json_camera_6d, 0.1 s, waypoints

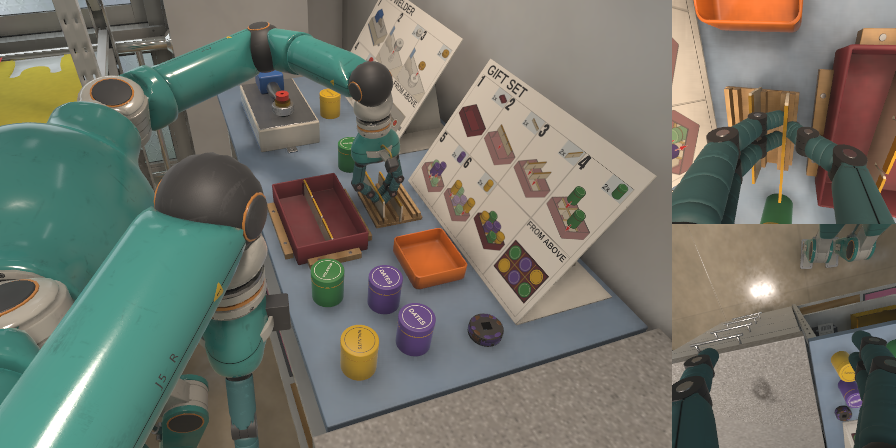R -85 166 491, 0 76 65, -14 -64 75, 126, tips 0 -75 146, 12 74 147, -12 74 147. L 84 -58 979, 11 73 67, -95 28 -14, 0, tips 0 9 145, 12 -6 146, -12 -6 146. Base. Camera 1517, 0 -76 -65
{"right": {"position": [-0.085, 0.166, 0.491], "rotation": [-0.990, 0.090, -0.108, -0.141, -0.643, 0.752], "gripper": 0.126, "thumb": [0.000, -0.075, 0.146], "index": [0.012, 0.074, 0.147], "middle": [-0.012, 0.074, 0.147]}, "left": {"position": [0.084, -0.058, 0.979], "rotation": [0.293, 0.621, -0.727, -0.949, 0.280, -0.143], "gripper": 0.000, "thumb": [0.000, 0.009, 0.145], "index": [0.012, -0.006, 0.146], "middle": [-0.012, -0.006, 0.146]}, "base": [0.000, 0.000, 0.000]}

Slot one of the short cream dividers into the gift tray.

{"right": {"position": [-0.085, 0.165, 0.490], "rotation": [-0.990, 0.090, -0.108, -0.141, -0.643, 0.752], "gripper": 0.126, "thumb": [0.000, -0.075, 0.146], "index": [0.012, 0.074, 0.147], "middle": [-0.012, 0.074, 0.147]}, "left": {"position": [0.082, -0.080, 0.960], "rotation": [0.380, 0.600, -0.704, -0.918, 0.337, -0.208], "gripper": 0.000, "thumb": [0.000, -0.012, 0.134], "index": [0.012, 0.011, 0.138], "middle": [-0.012, 0.011, 0.138]}, "base": [0.000, 0.000, 0.000]}
